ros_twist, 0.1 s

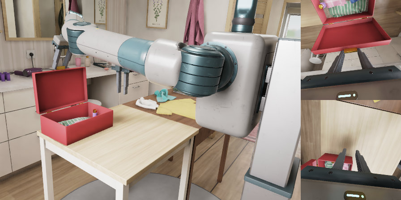R 706 -184 176, -1 0 -100, -100 -3 1, 36. L 909 68 314, 48 1 -88, -2 100 0, 50. Base. Camera -162 769 534, 55 -78 -30, -80 -59 7

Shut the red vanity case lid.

right_twist: {linear: {x: 0.000, y: 0.000, z: 0.000}, angular: {x: 0.00, y: 0.00, z: 0.00}}
right_gripper: {position: 0.036}
left_twist: {linear: {x: -0.042, y: -0.002, z: -0.001}, angular: {x: 0.01, y: -0.13, z: -0.08}}
left_gripper: {position: 0.044}
cmd_vel: {linear: {x: 0.000, y: 0.000}, angular: {z: 0.00}}
